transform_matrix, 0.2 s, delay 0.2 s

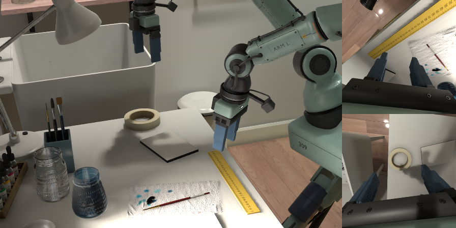R 325 -463 225, 0 0 -100, 0 100 0, 94. L 333 -55 109, 9 -18 -98, 89 45 0, 51. Camera 1067 986 790, -44 -79 -43, -86 51 -5
right matrix: -1.000 -0.001 0.000 0.325 -0.001 1.000 0.000 -0.463 0.000 0.000 -1.000 0.225; gripper: 0.094
left matrix: -0.439 0.894 0.090 0.333 0.876 0.448 -0.180 -0.055 -0.201 0.000 -0.980 0.109; gripper: 0.051

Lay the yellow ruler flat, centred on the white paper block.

right matrix: -1.000 -0.001 0.000 0.326 -0.001 1.000 0.000 -0.463 0.000 0.000 -1.000 0.225
left matrix: -0.094 0.995 0.026 0.324 0.958 0.098 -0.271 -0.064 -0.273 0.000 -0.962 0.055
